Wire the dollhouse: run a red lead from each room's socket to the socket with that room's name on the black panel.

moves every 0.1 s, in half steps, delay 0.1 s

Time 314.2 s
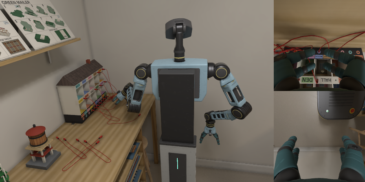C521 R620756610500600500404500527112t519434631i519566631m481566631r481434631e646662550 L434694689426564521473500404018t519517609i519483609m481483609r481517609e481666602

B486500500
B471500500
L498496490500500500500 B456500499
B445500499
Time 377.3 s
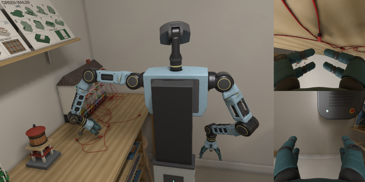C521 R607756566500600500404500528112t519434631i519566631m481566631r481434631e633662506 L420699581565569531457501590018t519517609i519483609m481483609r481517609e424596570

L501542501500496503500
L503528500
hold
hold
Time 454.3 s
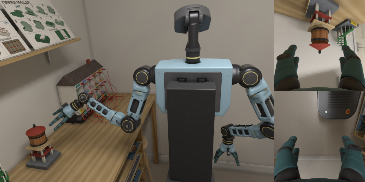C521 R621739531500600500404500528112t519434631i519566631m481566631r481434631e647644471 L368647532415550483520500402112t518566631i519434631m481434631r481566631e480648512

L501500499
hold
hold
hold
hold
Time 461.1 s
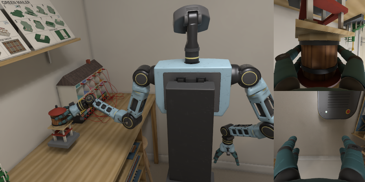C521 R620739531500600500404500528112t519434631i519566631m481566631r481434631e647644471 L369652555408534480521500402080t519548631i519451632m481450631r481549631e483649524

L603506597
L603506597
L603508595
L603508595
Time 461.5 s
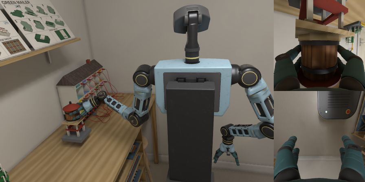C521 R620739531500600500404500528112t519434631i519566631m481566631r481434631e647644471 L386655571408534480521500402080t519548631i519451632m481450631r481549631e492649530

L602506593
L596504588
L584502577
L567500557
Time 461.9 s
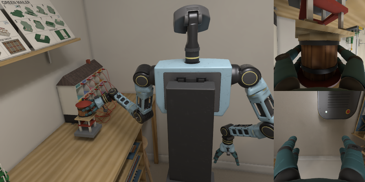C521 R620739531500600500404500528112t519434631i519566631m481566631r481434631e647644471 L401657587408534480521500402080t519548631i519451632m481450631r481549631e498648537

L549500541
L530496520
hold
hold
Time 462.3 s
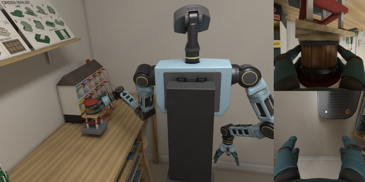C521 R620739531500600500404500528112t519434631i519566631m481566631r481434631e647644470 L410658596408534480521500402080t519548631i519451632m481450631r481549631e501647541

hold
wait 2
L506490497
L507488496
hold
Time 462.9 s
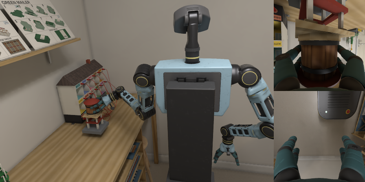C521 R620739531500600500404500528112t519434631i519566631m481566631r481434631e647644470 L411658596408534481521500402080t519548631i519451632m481450631r481549631e501647541

hold
hold
hold
L504518493
L505542491
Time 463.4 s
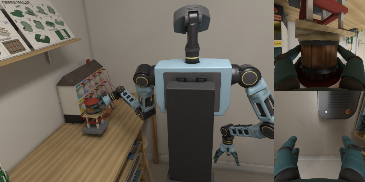C521 R620739531500600500404500528112t519434631i519566631m481566631r481434631e647644470 L411658596408534481521500402080t519548631i519451632m481450631r481549631e502647541

L507552490
L507540493
L507520493
L507504496
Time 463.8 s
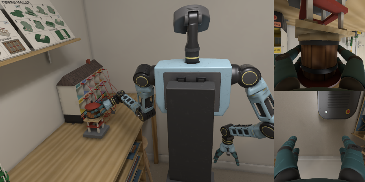C521 R620739531500600500404500528112t519434631i519566631m481566631r481434631e647644471 L411667595408534480521500402080t519548631i519451632m481450631r481549631e501647540

L507494501
L509492511
L511492524
L512492534501502501500
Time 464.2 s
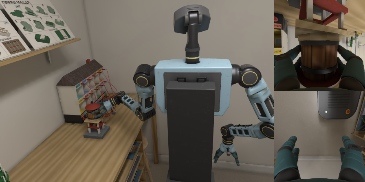C521 R621739531500600500404500528112t519434631i519566631m481566631r481434631e647644471 L412668596408534480521500402080t519548631i519451632m481450631r481549631e501647540

L514492538
L514492541
L515492539
L515492539
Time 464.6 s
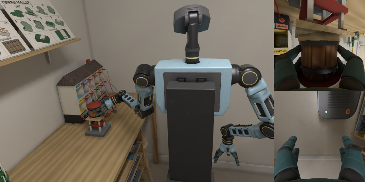C521 R620739531500600500404500528112t519434631i519566631m481566631r481434631e647644471 L413668603408534481520500402080t519548631i519451632m481450631r481549631e500645544

L514492538i501561480m501562481r501440482
L514492538
L514492538
L514492538
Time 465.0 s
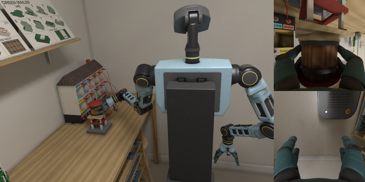C521 R620739531500600500404500528112t519434631i519566631m481566631r481434631e647644471 L414668609408534481520500402080t519548631i519451632m481450631r481549631e498642550

L512492534
L512492525
L509492514
L504496504t500468496i501548490m501549490r501453491
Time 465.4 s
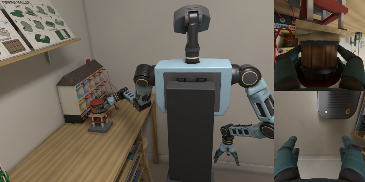C521 R620739531500600500404500528112t519434631i519566631m481566631r481434631e647644471 L416668615408534481520499402080t519548631i519451632m481450631r481549631e497638555

Lt500489500i500517500m500517500r500483500
Lt500501500i500499500m500499500r500501500
L504496496t500503500i500497500m500497500r500503500
Lt500505500i500495500m500495500r500505500
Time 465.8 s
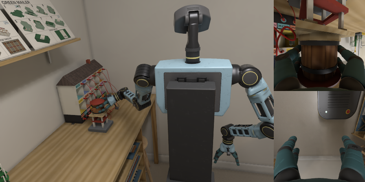C521 R621739531500600500404500528112t519434631i519566631m481566631r481434631e647644471 L416668616408534481520500402084t519550631i519449631m481447631r481552631e496638556

Lt500518500i500484500m500486500r500515500
L503500497i500483499m500484500
Lt500511500i500489500m500490500r500510500
Lm500497500
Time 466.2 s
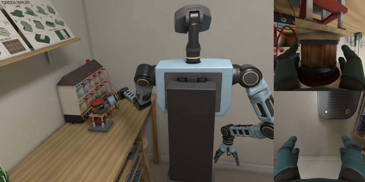C521 R621739531500600500404500528112t519434631i519566631m481566631r481434631e647644471 L416667616408534481520500402112t519566631i519434631m481433631r481565631e496638556

Li500501500m500502500
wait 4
L499500499
hold
L499500499
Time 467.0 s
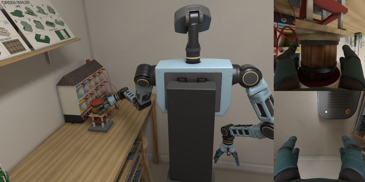C521 R621739531500600500404500528112t519434631i519566631m481566631r481434631e647644471 L416668616408534481520500402112t519567631i519434631m481434631r481566631e496638556

hold
hold
hold
L516492501500500497500
L531486505500500494500
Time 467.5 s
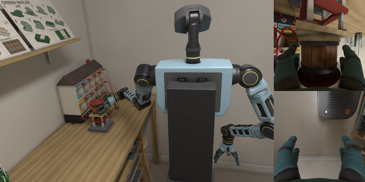C521 R621739531500600500404500528112t519434631i519566631m481566631r481434631e647644471 L416668616408534481520500402112t519567631i519434631m481434631r481566631e496637556

L553474508503500491500
L565462509504500490500
L572452511502500489500
L574446512502498489500
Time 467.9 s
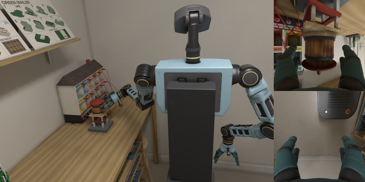C521 R621739531500600500404500528112t519434631i519566631m481566631r481434631e647644471 L424664618409538482520501402112t519567631i519434631m481434631r481566631e501638556

L571442512502498489500
L567440511502498489500e549482516
L564436511501500487500
L565436509502500486500
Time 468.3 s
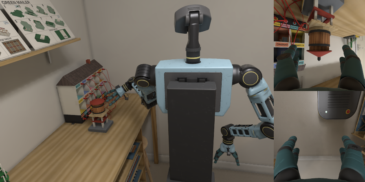C521 R621739531500600500404500528112t519434631i519566631m481566631r481434631e647644471 L436655620412545482520501402112t519567631i519434631m481434631r481566631e509636557

L585446512
L605462511
L611482514
L602496514
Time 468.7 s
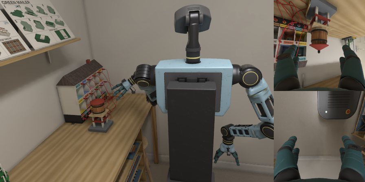C521 R621739531500600500404500528112t519434631i519566631m481566631r481434631e647644471 L451646622415550483520500402112t519567631i519434631m481434631r481566631e517633559

L581506513
L558510508
L533508503
hold
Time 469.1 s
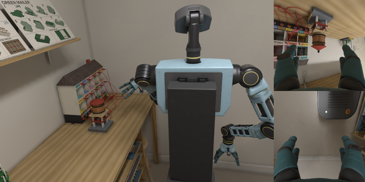C521 R621739531500600500404500528112t519434631i519566631m481566631r481434631e647644471 L464647625415549483520500402112t519567631i519434631m481434631r481566631e523631559

hold
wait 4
L496500499
hold
hold
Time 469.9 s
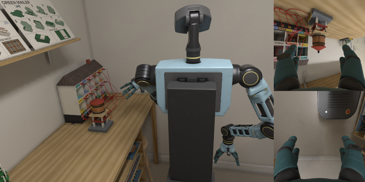C521 R621739531500600500404500528112t519434631i519566631m481566631r481434631e647644471 L465648625415550483520500402112t519567631i519434631m481434631r481566631e523631559

hold
hold
hold
hold
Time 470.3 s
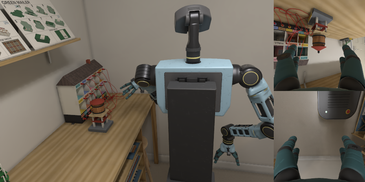C521 R621739531500600500404500528112t519434631i519566631m481566631r481434631e647644471 L465648625415550483520500402112t519567631i519434631m481434631r481566631e523631559

hold
hold
hold
hold
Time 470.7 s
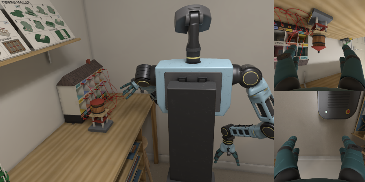C521 R621739531500600500404500528112t519434631i519566631m481566631r481434631e647644471 L465648625415550483520500402112t519567631i519434631m481434631r481566631e523631559

done
